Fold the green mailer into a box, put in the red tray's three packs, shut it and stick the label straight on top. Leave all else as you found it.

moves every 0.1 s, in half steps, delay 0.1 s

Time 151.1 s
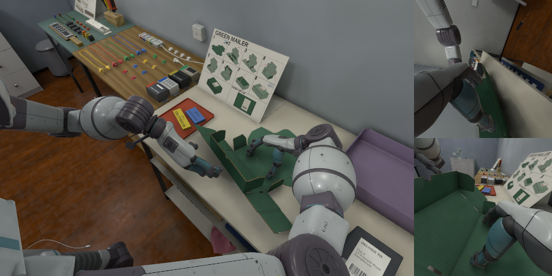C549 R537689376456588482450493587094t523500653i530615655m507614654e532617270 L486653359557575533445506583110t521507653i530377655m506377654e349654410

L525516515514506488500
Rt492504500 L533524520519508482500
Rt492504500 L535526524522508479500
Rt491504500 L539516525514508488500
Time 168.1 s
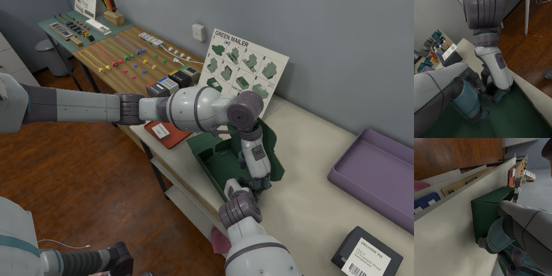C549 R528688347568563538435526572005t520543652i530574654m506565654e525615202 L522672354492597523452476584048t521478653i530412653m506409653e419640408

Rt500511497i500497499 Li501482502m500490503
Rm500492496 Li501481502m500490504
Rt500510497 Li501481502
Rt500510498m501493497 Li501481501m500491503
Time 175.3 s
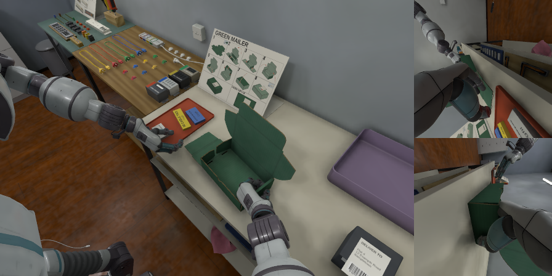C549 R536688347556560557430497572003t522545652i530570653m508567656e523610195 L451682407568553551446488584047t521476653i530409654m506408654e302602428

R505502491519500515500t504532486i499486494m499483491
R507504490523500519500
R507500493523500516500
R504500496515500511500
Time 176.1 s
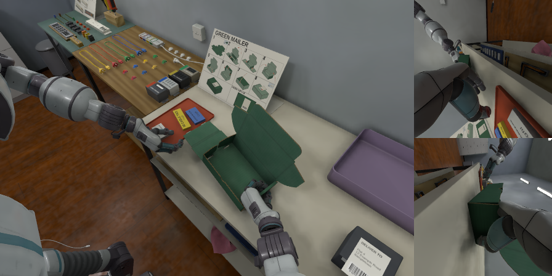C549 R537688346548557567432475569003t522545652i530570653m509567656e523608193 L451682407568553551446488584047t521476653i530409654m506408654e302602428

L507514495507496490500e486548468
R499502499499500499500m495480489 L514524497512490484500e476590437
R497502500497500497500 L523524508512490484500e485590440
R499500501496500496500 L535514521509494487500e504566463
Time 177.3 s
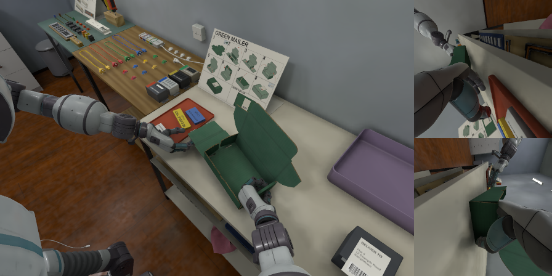C549 R536688346553559561431488571007t523543653i530572653m503567655e523609194 L463686413571537560440487579047t521476653i530409654m506408654e304623418

Rt499493500i500508500m500509499
Rt498489500i500514501m501514499
Rt499488500i500515501m502515499
Rt499489500i500513501m502514500
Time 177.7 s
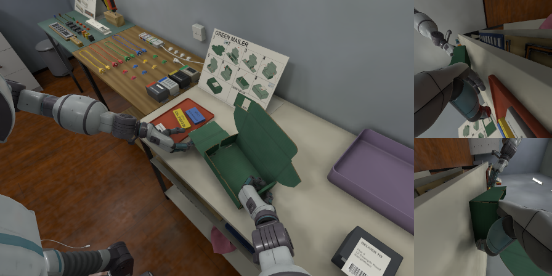C549 R536688346552559561431488571025t522535653i530583654m504578654e523609194 L463686413571537560440487579047t521476653i530409654m506408654e304623418

Rt500490501i500511501m501512501
Rt500491501i500509501m501510501
Rt500495500i500505500
Rt500498500i500501500
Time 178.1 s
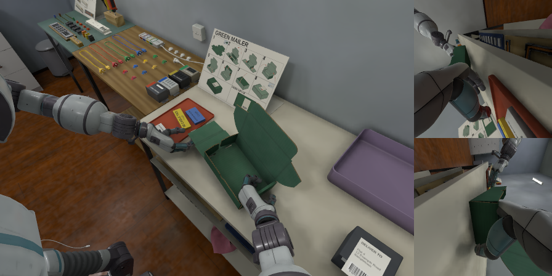C549 R536688346552559561431488571051t522523653i530597655m505593655e523609194 L463686413571537560440487579047t521476653i530409654m506408654e304623418

Ri500499500
R499500501i500498500
R499496504496500502500i500497500
R497492506493502505500
R493482507485504511500
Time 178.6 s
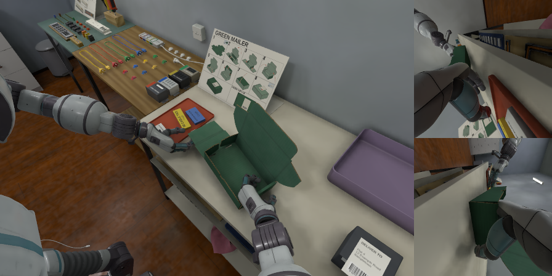C549 R536688346552560560431488571052t522522653i530595655m506594655e524608194 L463686413571537560440487579047t521476653i530409654m506408654e304623418

R487480505475504518500e538448530
R489480506467504521500e541444541
R486492506461504527500e540454551
R488496510459506530500e541460562
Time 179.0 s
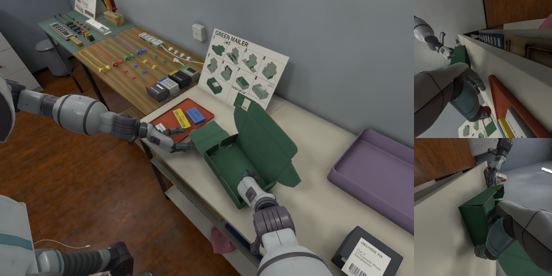C549 R534685347546575548435493575052t522522653i530594655m506594655e530600200 L463686413571537560440487579047t521476653i530409654m506408654e304623418

R489500509459506530500
R489500509460506529500
R488506508460506529500
R488512508461506527500
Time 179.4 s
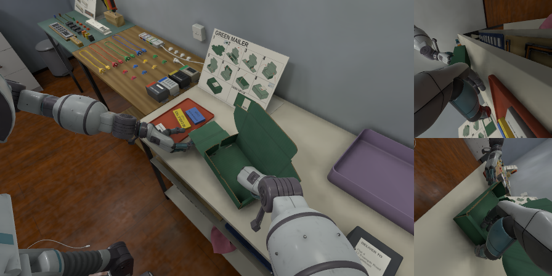C549 R530685348530593521439502579052t522522653i530594655m506594655e538593213 L463686413571537560440487579047t521476653i530409654m506408654e304623418

R492518506466504523500
R494530503474502517500
R499536501484502512500i500502500
R499528499
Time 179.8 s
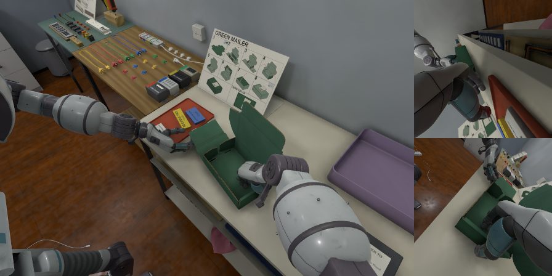C549 R528689348513599497440510579051t522522653i529592654m506594655e541593226 L463687413571537560440487579047t521476653i530409654m506408654e304623418

R500526494i501506501 Lm499500500
Ri501508502m500501500 Lm499499501
Ri502509502 Lm499499501
Ri502510502
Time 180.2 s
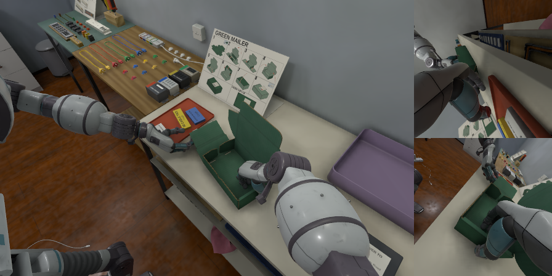C549 R527689349509599495440509580049t522522653i529589653m506593654e541594228 L463687413571537560440487579047t521476653i530409654m506409654e304623418

Ri502511502m500501500
R501526493 L509498505t500503500i500497500m500496500
R500530494i502512502m500501500 L522496509
R500530494i503513503m500501500 L530496511m500496500
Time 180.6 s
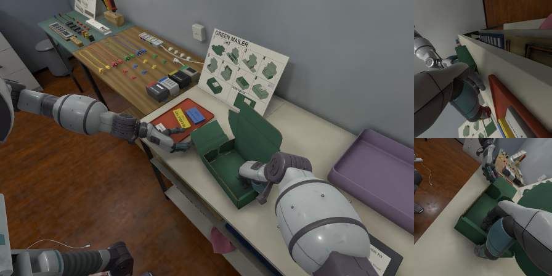C549 R527689349509599496440509580050t522522653i529590653m506594654e541595228 L463686414571537560440487579049t521477653i530407654m506407655e304623418

Ri503514503 L533498514
Ri503515503 L531494507490504499500m499498500
Ri502516502 L532488494474514498500
R498532493i502517502m500499500 L533478484474514498500
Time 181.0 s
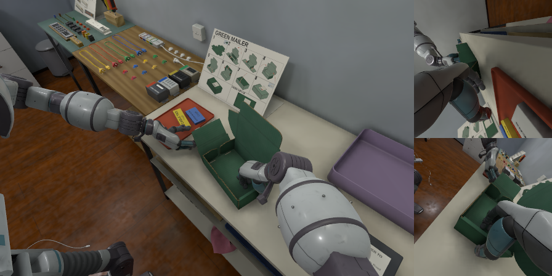C549 R528689349509600496440509580050t522522653i530590654m506595654e541595228 L470685414573539556443492582053t521478653i530406654m506404655e310622422

Ri502517502 L534470475486508501500m500500499
Ri502518502 L535468462
R498532493494500495500i502519501 L539470460m500501499
Ri502520501 L538470462m500501500
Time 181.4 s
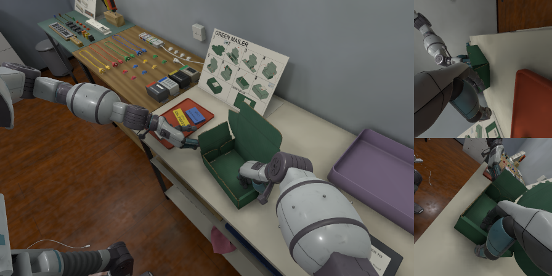C549 R528689349509600496440509580050t522522653i530591654m506594654e541595228 L477679408576544548447499585053t521479653i530406654m506405654e318617430

Ri502520501 L534462469497500503500
Ri502520501 L534458469493500507500m500500501
Ri502521501 L534460466492500512500
L537466463488500519500e564482531
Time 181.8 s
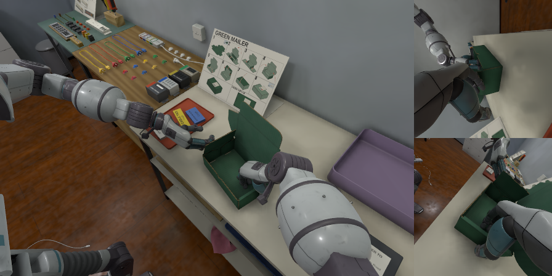C549 R528689348509599496441509580050t522522653i530591654m506594654e541595228 L484671400575548547447500585052t521479653i530406654m506406654e326617433

Ri502522501 L537478463481500529500e573484530
L534490460477500536500
Ri502522501 L534502458476500538500
Ri502523501 L534516460475500539500i500496501
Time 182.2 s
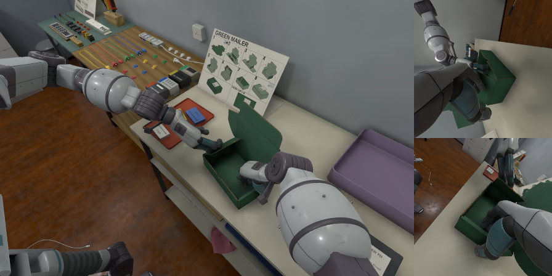C549 R528689348509599495440509580051t522522653i530592654m506594654e541594228 L491668391562568539447500585051t521479653i529410654m506406655e341613440

L533528465475500539500
Ri502524501 L525532479473500535500i501494501
L517532496473502524500i501495501
Ri502524501 L510528507471502511500
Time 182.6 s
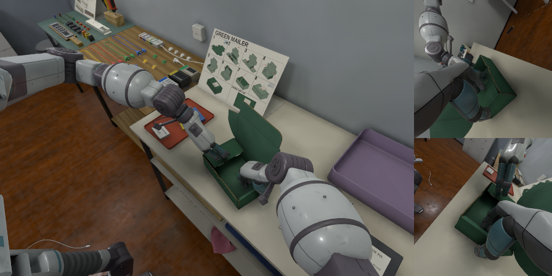C549 R528689348509600496440509580051t522522653i530593654m506594654e541594228 L495674384542588524447502585053t521479653i530405655m506406655e359612443

L505526510472500501500
Ri502524500 L502526513473500494500
L500528511473502488500i500501500
Ri502525500 L502528513473500486500i500501499
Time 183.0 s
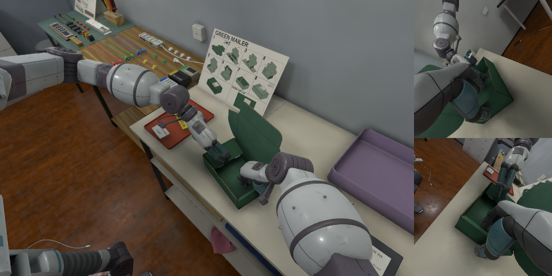C549 R528689348509600496440509580051t522522653i530593655m506594654e541594227 L496679384542591504448520583054t521479653i530403655m506405655e359612443

L502528513473500486500i500502499
L502524510481500488500t500497500m500504499
Ri502525500 L503516506494498495500t500495500i500501500m500506500
L504510504504498501500i499500500
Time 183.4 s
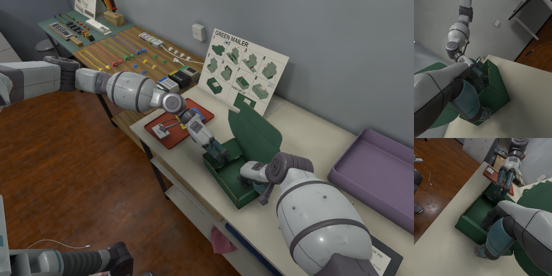C549 R528689348509599496440509580051t522522653i530593654m506594654e541594227 L496683385550586489451538578052t521478653i530403654m506407654e353619439

Ri502526500 L504510501509500505500t500501500m500501500
L504510498512500508500t500496500i500504500e523476516
L504510498515500511500
L503510503519500512500t501495500m500502500
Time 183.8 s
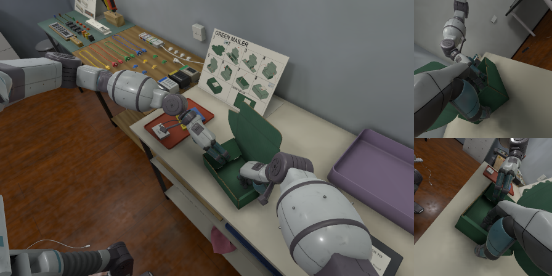C549 R528689348509599496440509580051t522522653i530593654m506594654e541594227 L496684385547588496449531581048t521475653i529404655m505409654e355616441

L503510503519500512500t501495500i500504500m500503500
Ri502527500 L503508500519500512500i500504500
L503508500520500513500t500496499i500505499m500503499
L503510503519500512500t500495499
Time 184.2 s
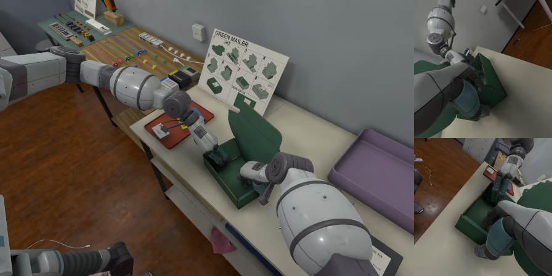C549 R528689348509599496440509580051t522522653i530593654m506594654e541594227 L496686385539592509448514584041t521472653i530408655m506412654e361612443

L503506503515500511500i500504500m500503500
L502504504513500509500i500503500
L500506506510500507500t501496499i500503500
Ri502527500 L500506506507500504500t501495499i500504499m500502499
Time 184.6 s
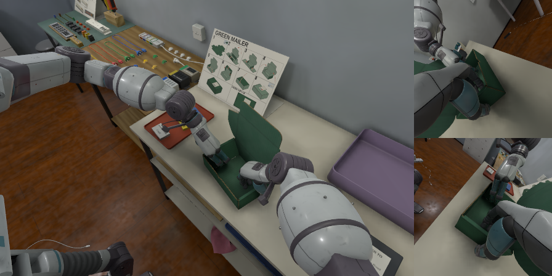C549 R528689348509599496440509580051t522522653i530594655m506594654e541594227 L496686386532593519447501585035t521468652i530411654m506415654e366612443

L499504507504500504500i500504500
L499502507t500496500m500502500
Ri502527499 L500502508497500500500t500496500i500504500m500502500
L500502508494500497500t500494499i500505499m500503500
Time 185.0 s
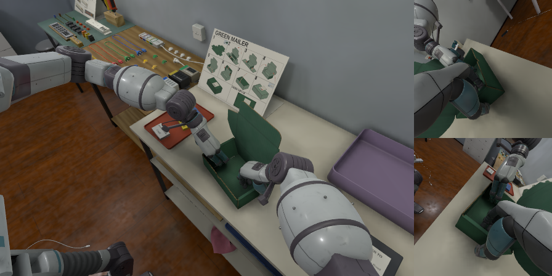C549 R528689348509600496440509580052t522522653i530595655m506594654e541594227 L495687387531593522447498585031t522465652i530412654m506416654e367612443

Ri502526499 L499502507494500495500t500493499i500507499m500504500
R494534500i502525499 L499502507494500495500t500493498i500507498m500504499
L500502506494500497500t500492498i500507499m500504499
L502502504496500499500t500492498i500506499m500505499
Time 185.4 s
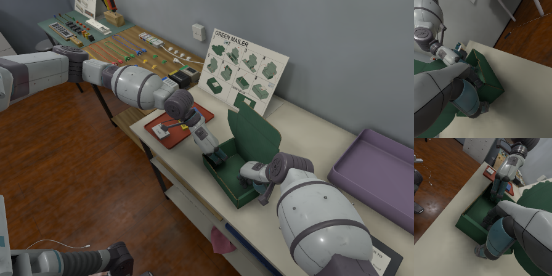C549 R528689348509600496440509580052t522522653i530595655m506594654e541594227 L495686387534592518447503585023t522462652i530417653m506419654e364612444

Ri502525500 Lt500492498i500506499
Ri502524500 Lt500490498i500506499m501504499
Lt500489498i500507499m501505499
Lt500487497
Lt501486496i500508498m500506498
Lt501484495i500510497m500507497
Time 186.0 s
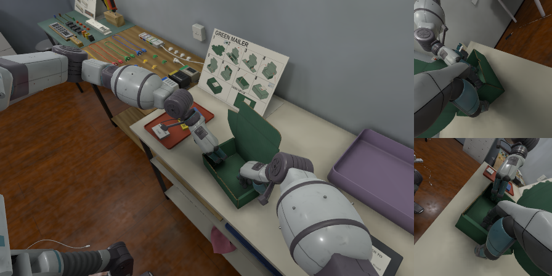C549 R528689348509600496440509580052t522522653i530595654m506594654e541594227 L495686388534593517447504585019t522460652i530419654m506422654e363611444

Lt501483495m500508497
Ri502523500 L503502503i500510497
Lt501481494i500510497
hold
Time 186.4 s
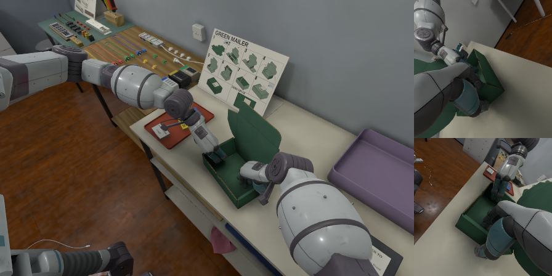C549 R528689348509600496440509580052t522522653i530595654m506594654e541595227 L495686388534593517447504585017t522460652i530421654m506423654e363611444

Lt501480493i499511497m500508497
Lt501479493i499512497
Lt501478492
Lt501477492i500513496m501509497
Ri501522501
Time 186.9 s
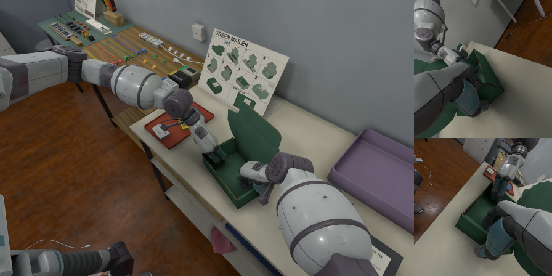C549 R528689348509600496440509580052t522522653i530595654m506594654e541595227 L494686388534593517447504585017t522459652i529421654m506423654e363611444

Lt501488496i500507498m500504498
Lt499500500i499500500m499500500
Lt500501500i500499500m499499500
Li500499500m500499500
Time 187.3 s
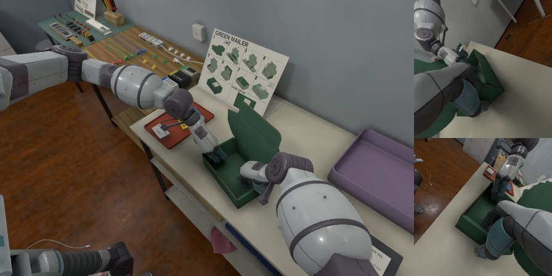C549 R528689348509600496440509580052t522522653i530594655m506594654e541594227 L495686388534593517447504585019t522461652i529421654m505423654e363611444

Lt500500499i500499500m500499500
Li500499500m500498500
Lt500502500i500496500m500496500
Ri502522499 Lt500503500m500496500
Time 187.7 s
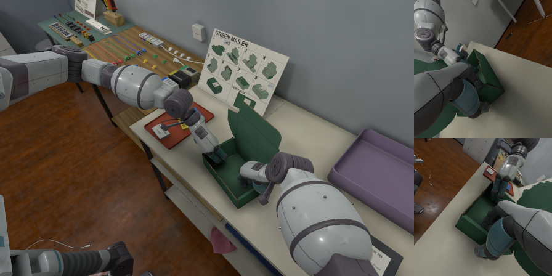C549 R528689348509600496440509580052t522522653i530594655m506594654e541594227 L495686388534593517447504585023t522463652i529418654m505421654e364611444

Li500497500
Lt500501500
Lm500501500
L500504503
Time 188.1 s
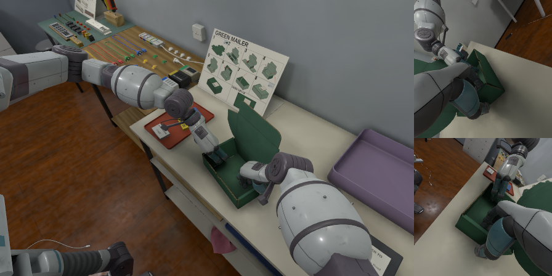C549 R528689348509600496440509580052t522522653i530595654m506594654e541595227 L495686388534593517447504585029t522465652i529414654m505417654e363611444

Ri502522501 L500506500501500501500i500501499e506494503
L503508497506500505500i500502499
L505508494512500508500m500501499
L507508493513500509500i500502500
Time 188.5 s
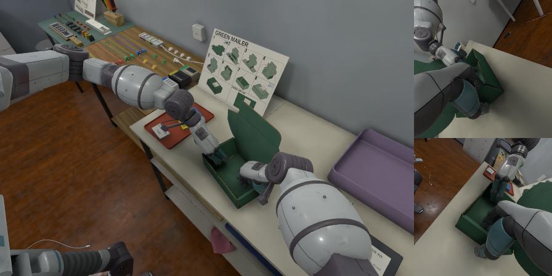C549 R528689348509600496440509580052t522522653i530595654m506594654e541595227 L495687387532593520447500585028t522465652i529415653m505418654e365611444

L504508496512500508500
Lm500499500
Ri502521501 Lt500497499
hold
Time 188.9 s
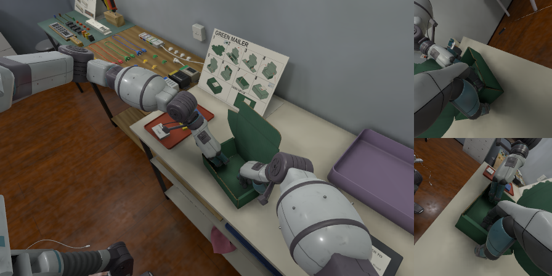C549 R528689348509600496440509580052t522522653i530595654m506594654e541595227 L495687386528592526447493585030t522467652i529416654m505418653e369612443

Lt500502501i500497501m501502501
Lm501503501
hold
Lt500495499i500503499m500501499
Lt500493498
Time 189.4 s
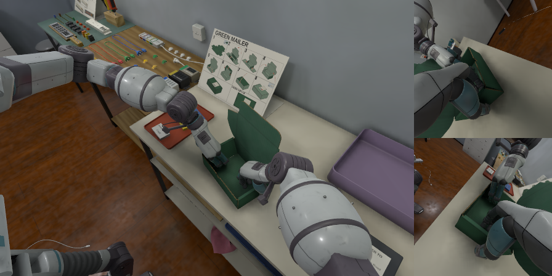C549 R528689348509600496440509580052t522522653i530594655m506594654e541595227 L495687386528592526447493585032t521469653i529413655m506420655e369612443

Li500505499m500501499
Lt501493499m500503500
Li500504500
Lt501493499
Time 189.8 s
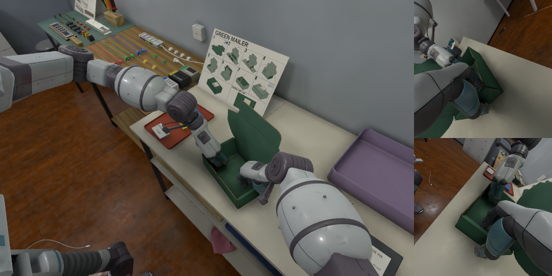C549 R528689348509600496440509580052t522522653i530594655m506594654e541595227 L495688386528592526447493585027t521466653i529416654m506420654e369612443

Ri501522500 Lt501491498i500504499m500503499
L503502503499500499500t501490498i500505499m500503499
L500500506494498497500t501489498m500503499
L499500507491500495500t501488497i500504499m500503499
